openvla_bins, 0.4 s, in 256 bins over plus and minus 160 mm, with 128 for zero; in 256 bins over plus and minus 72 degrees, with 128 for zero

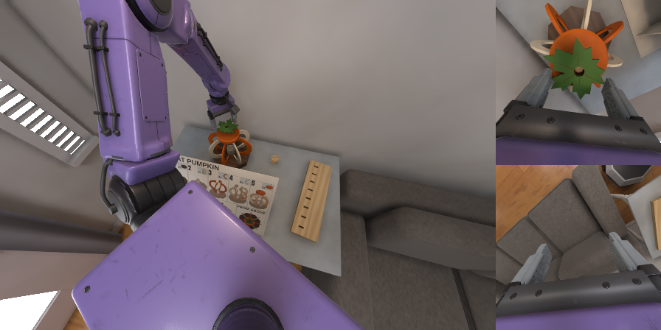R 564 348 78, 0 50 87, -77 -56 32, 94. L -101 -179 713, 1 50 86, -86 44 -25, 83. Base. Head 40 60. Camera 761, 0 -50 -87

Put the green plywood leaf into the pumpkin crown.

128 128 128 128 128 128 255 129 131 132 128 128 128 197 128 128 128 128 128
